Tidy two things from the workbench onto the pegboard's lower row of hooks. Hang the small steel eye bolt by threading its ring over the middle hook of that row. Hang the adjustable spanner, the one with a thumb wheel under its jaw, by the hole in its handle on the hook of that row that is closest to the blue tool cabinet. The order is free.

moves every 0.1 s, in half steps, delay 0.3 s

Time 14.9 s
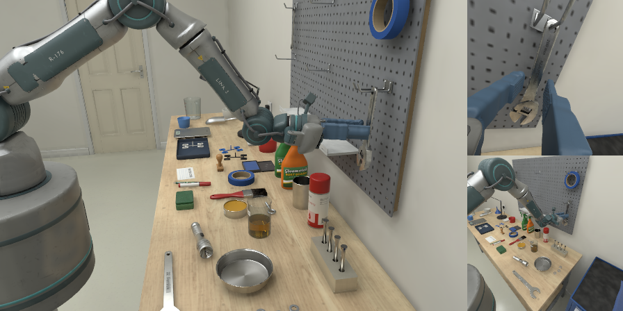C521 R579564446599505486486496401037e452489447

hold
R495496498
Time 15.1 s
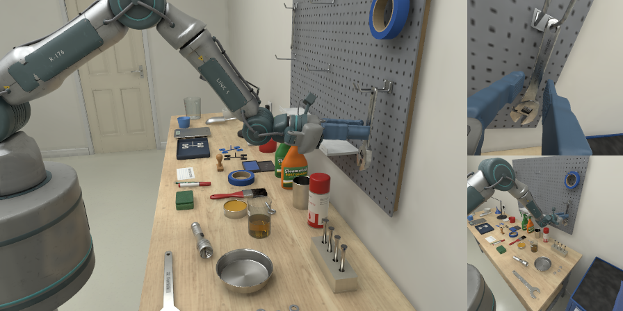C521 R579564446599505486486496401037e452489447

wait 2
R496496500
R492496502
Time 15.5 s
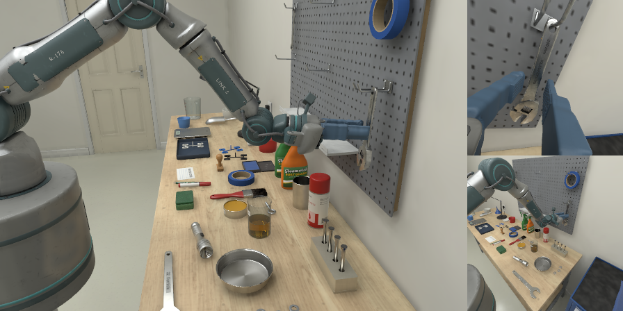C521 R578564446599505486486496401037e452489447

R477496502498500501500
R456494505499502503500
R427492509497504508500
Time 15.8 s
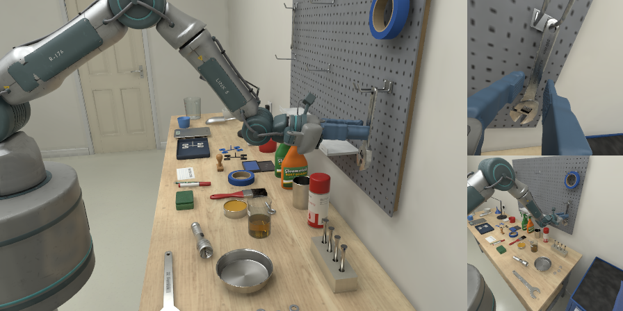C521 R578564446599505486486496401037e452489447

R407494514495506513503
R398500522494506520500
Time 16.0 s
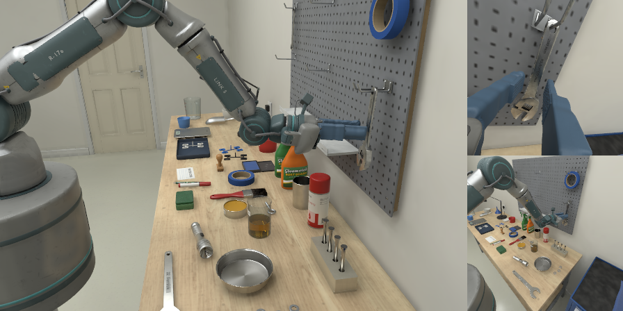C521 R574564446599506485486495401037e450486447

R402510531494506525510
R426524540493504527500
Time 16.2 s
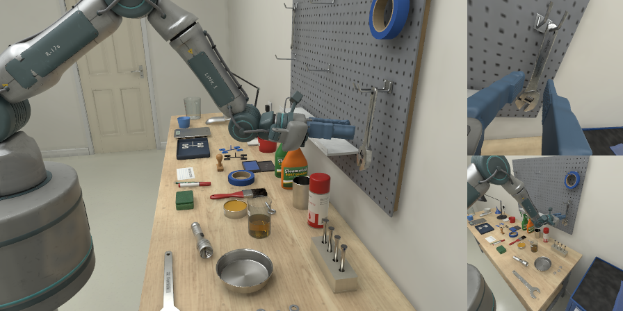C521 R565564448598510484484492402037e445480449

R455536545492502530508
R475544547493502532500
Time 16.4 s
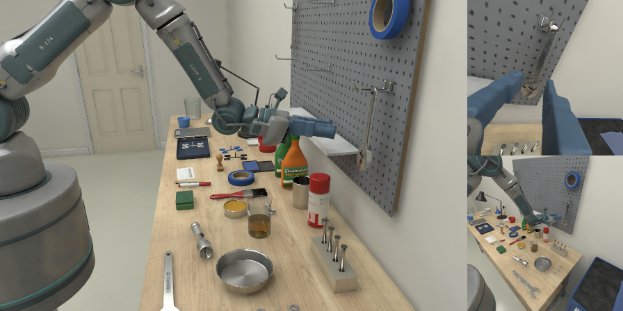C521 R557564450597516482483490402045e443477450

R483542545493502534507
R483542545496500535500
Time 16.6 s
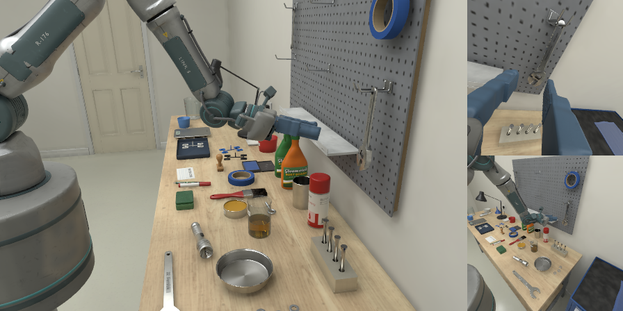C521 R550569455594527480484484403055e437472455

R482540548498498534507
R482542548500498533500
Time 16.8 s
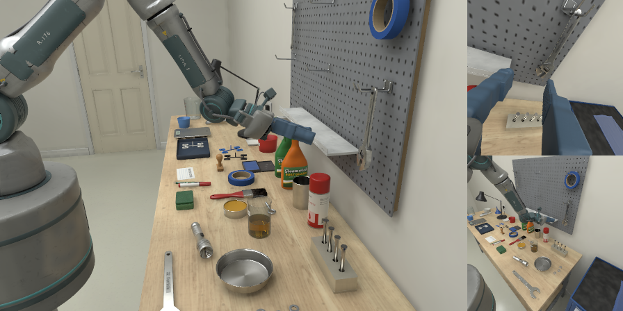C521 R548574460590538478485480403062e436472458

R483542550500498533508
R483542550501496530500
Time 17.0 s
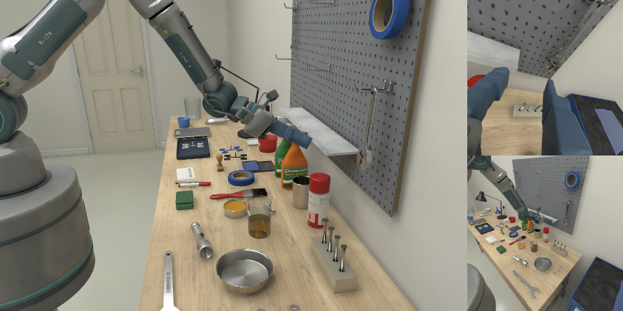C521 R547578465585548478488477403069e436472460

R483542550503496530506
R481546550504496527500
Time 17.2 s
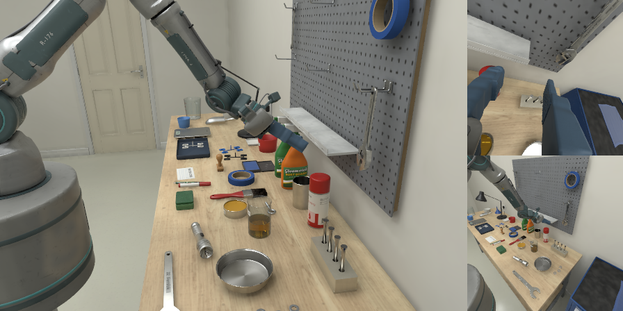C521 R546583470579558479492475403076e436473462

R481552555503496525505
R478562558503494525500
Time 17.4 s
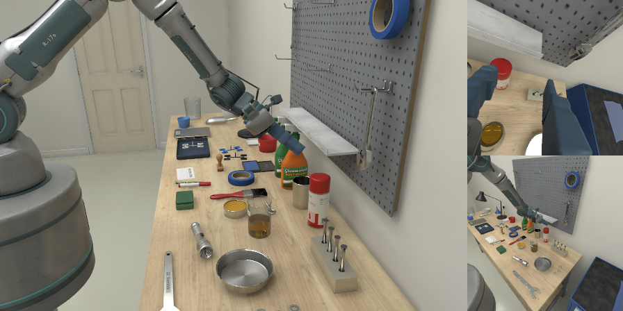C521 R544586474574564480495475403080e436474463

R478570563503494525500
R478576567502496523500
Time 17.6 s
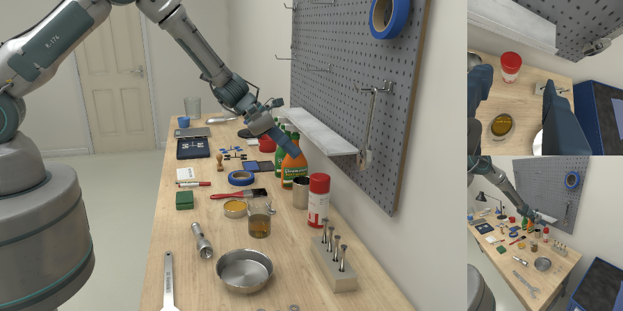C521 R543591480568571481498476403086e437476466

R476582568500496524500
R476586568500494524500
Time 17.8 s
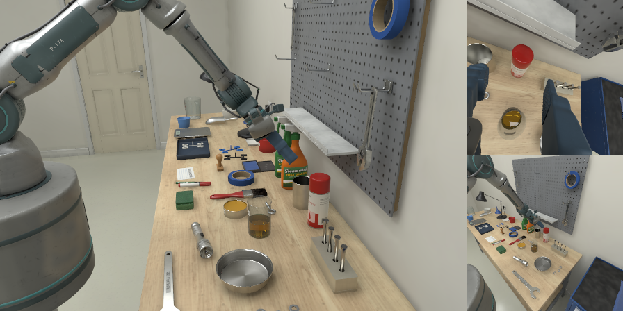C521 R541598486562577483503476403087e439480469

R477586565502494523500
R477588561501494522500
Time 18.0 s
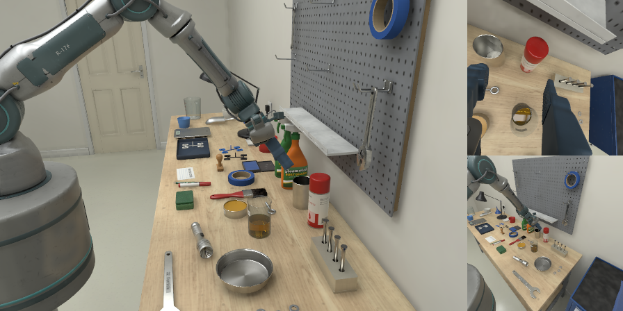C521 R539609495554583484507477403087e443489475

R479590556502494519500
R481590546502496519500
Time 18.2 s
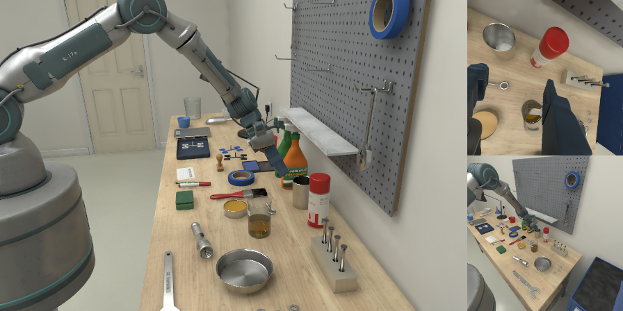C521 R537619502547587485511477403087e446496479

R484588538501496517500
R486586528503496516500
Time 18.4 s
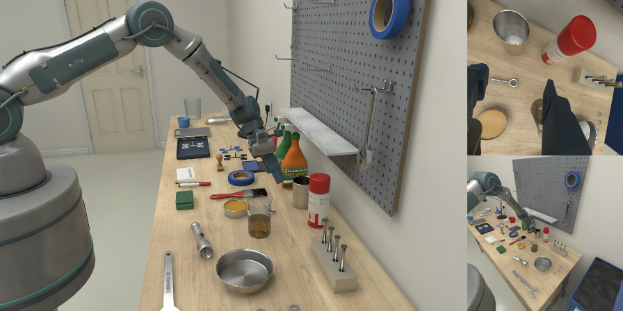C521 R535626507542590485513478403087e447500481

R489580518502496514500
R492562510501496513500
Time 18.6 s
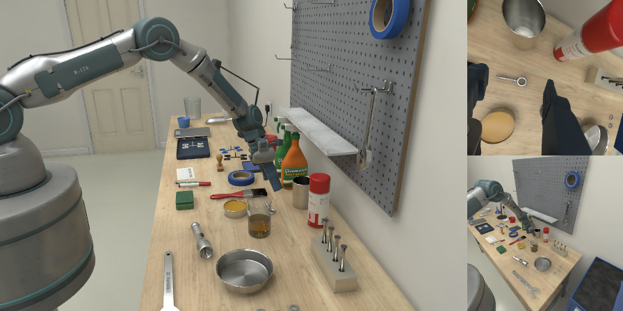C521 R534638512534593486517479404087e450514485

R492542506501498511500
R495518502501498506500
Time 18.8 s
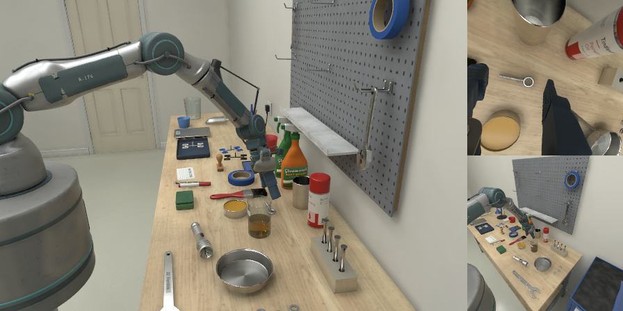C521 R533647514529595487519481404087e452522486

R496504500
R497496499500500500500
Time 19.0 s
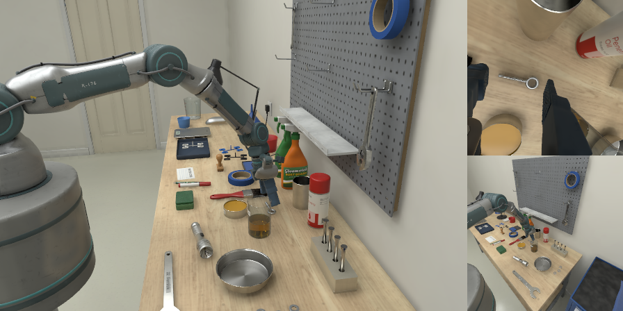C521 R532652515525596487521482404087e453528487

R497496499
hold
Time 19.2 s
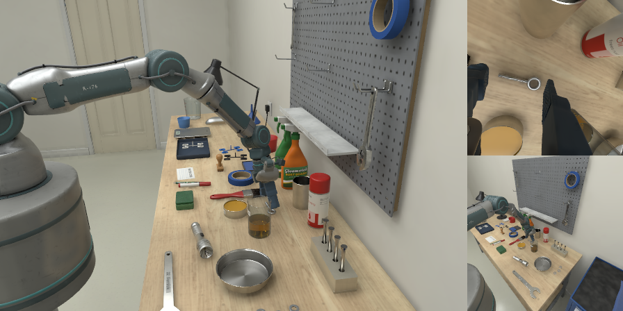C521 R532653515524596488522482404087e453529487

hold
hold
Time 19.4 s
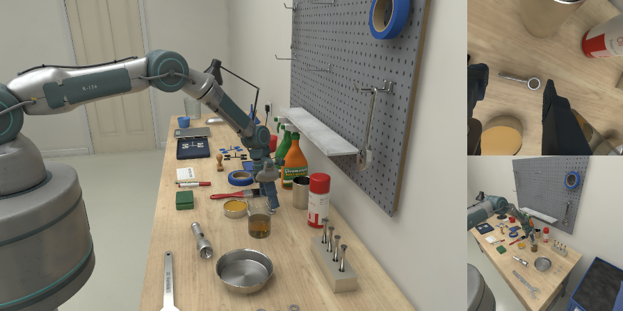C521 R532653515524596487521482404087e453529487

hold
R499496498
hold
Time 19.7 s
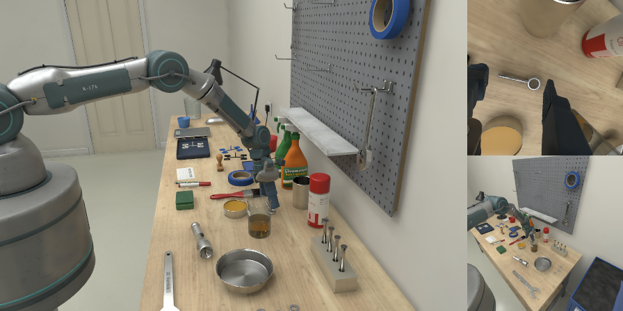C521 R532653515524596487521482404087e453529487

R497496499
hold
hold
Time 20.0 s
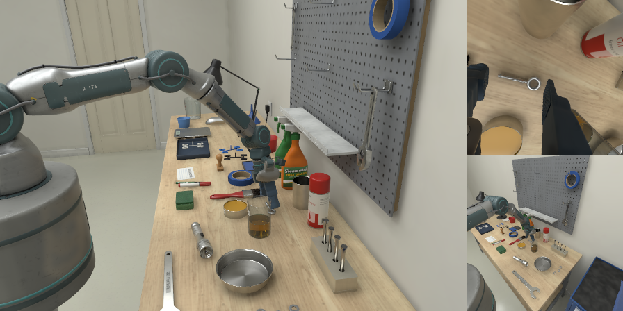C521 R533653515524596487521482404087e453530487

R497508499
R499522498
R498528496
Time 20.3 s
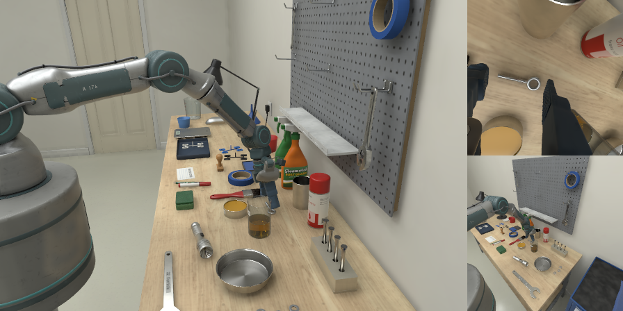C521 R532653515524596487521482404087e453529487

R497522499
R496514502
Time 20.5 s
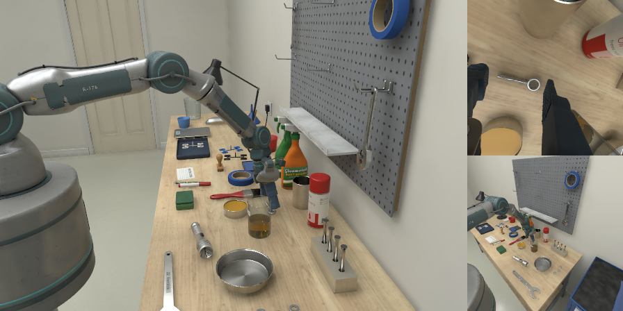C521 R533655515524596487521482404087e454532487

R494510501
R496508500
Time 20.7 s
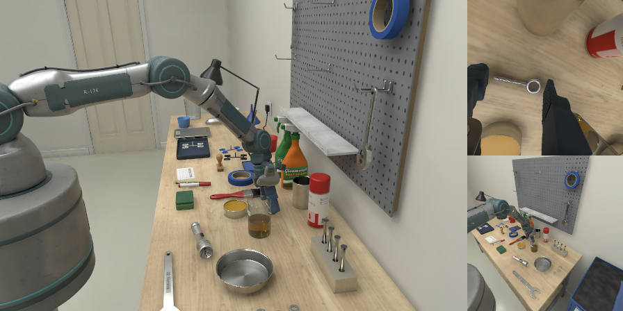C521 R533658515524596487521482404087e454534487

R497504499
R497504499499500498460
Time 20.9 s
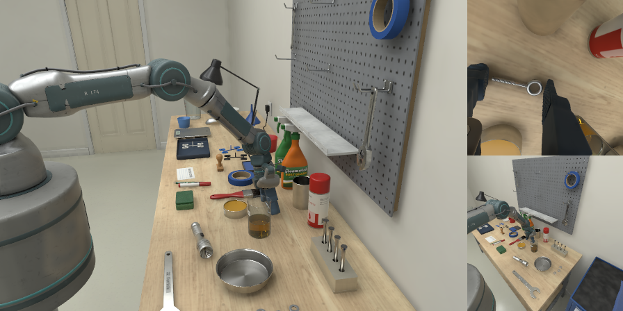C521 R533659515524596487521482404087e454535487

R497504499499500498490
R497504499499500498490
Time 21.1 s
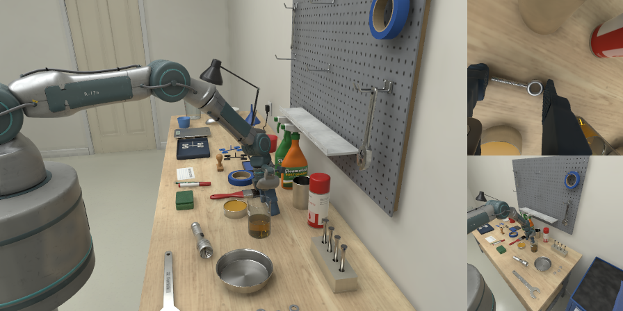C521 R533660515524596488521483404087e454536487

R498504496497500499490
R498504492496502500460
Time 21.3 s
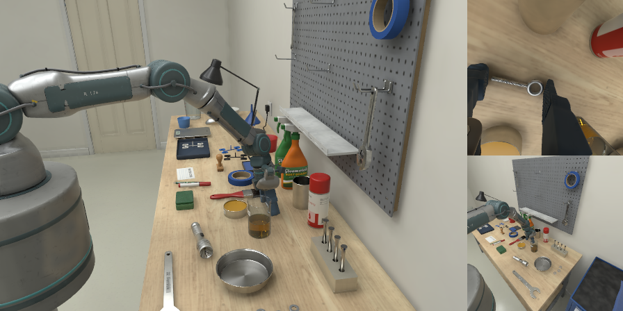C521 R533660516524596488521483404086e454536487

R498504492496502500490
R498504495496500500490
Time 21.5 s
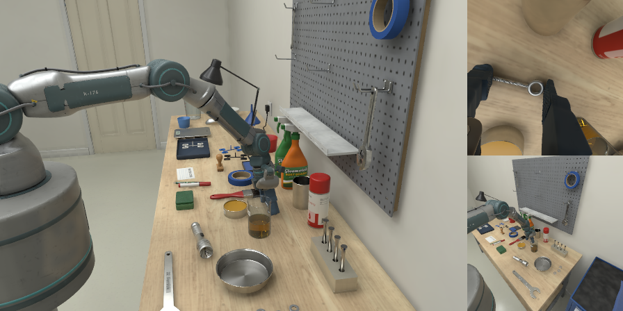C521 R532660516524596489522484404082e454536487

R498504495495500498490
hold
